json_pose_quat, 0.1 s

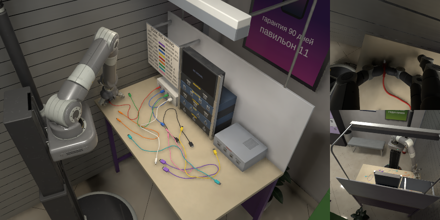R 306 539 14, -5 38 -93, 92 39 11, 3, tips 0 -16 159, 30 95 176, 0 11 160, -30 100 173. Camera 147 -994 1338, 25 68 -69, 94 -35 0
{"arm": {"position": [0.306, 0.539, 0.014], "rotation": [0.126, -0.533, -0.824, -0.147], "gripper": 0.003, "thumb": [0.000, -0.016, 0.159], "index": [0.030, 0.095, 0.176], "middle": [0.000, 0.011, 0.160], "ring": [-0.030, 0.100, 0.173]}}

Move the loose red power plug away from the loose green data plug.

{"arm": {"position": [0.303, 0.543, 0.008], "rotation": [0.133, -0.534, -0.822, -0.144], "gripper": 0.000, "thumb": [0.000, -0.008, 0.154], "middle": [0.000, -0.001, 0.154], "ring": [-0.030, 0.095, 0.176]}}
